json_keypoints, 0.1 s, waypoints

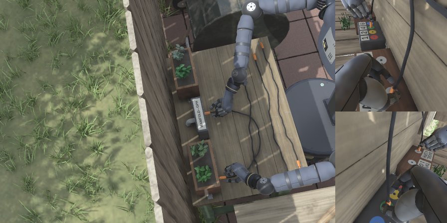R 671 83 47, 87 -1 -49, -10 98 -18, 11, tips 15 28 125, 15 66 125, 7 43 74, -10 41 66, -21 39 59. L 684 410 47, 76 0 -65, 1 100 0, 9, tips 15 -30 125, 15 -64 126, 7 -44 72, -9 -40 63, -21 -39 58. Base. Camera 764 845 1894, 6 -40 -91, -97 18 -15
{"right": {"points": [567.1, 83.7, 105.9, 672.9, 67.7, 49.3, 669.9, 98.2, 43.8], "thumb": [14.9, 28.4, 124.5], "index": [15.2, 65.6, 125.1], "middle": [6.5, 43.4, 74.2], "ring": [-9.7, 40.5, 65.9], "little": [-21.3, 38.8, 59.2]}, "left": {"points": [592.9, 410.8, 125.4, 683.9, 424.8, 47.1, 683.7, 396.0, 47.1], "thumb": [15.1, -30.2, 124.6], "index": [15.4, -63.9, 125.5], "middle": [6.5, -44.3, 71.6], "ring": [-9.5, -40.1, 63.0], "little": [-21.0, -38.7, 58.1]}, "base": [0.0, 0.0, 0.000]}

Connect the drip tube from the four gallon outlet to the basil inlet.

{"right": {"points": [567.0, 84.5, 105.5, 672.6, 68.2, 48.6, 669.8, 99.6, 43.3], "thumb": [14.8, 28.5, 124.5], "index": [14.7, 66.2, 125.1], "middle": [6.6, 43.7, 73.2], "ring": [-9.8, 40.6, 66.1], "little": [-21.1, 38.9, 59.2]}, "left": {"points": [577.1, 414.0, 114.0, 675.6, 426.6, 45.2, 675.0, 397.8, 45.1], "thumb": [14.3, -29.5, 124.4], "index": [14.7, -63.5, 125.7], "middle": [6.5, -44.0, 74.1], "ring": [-9.5, -40.2, 64.2], "little": [-20.8, -38.8, 58.3]}, "base": [0.1, 0.0, 0.000]}
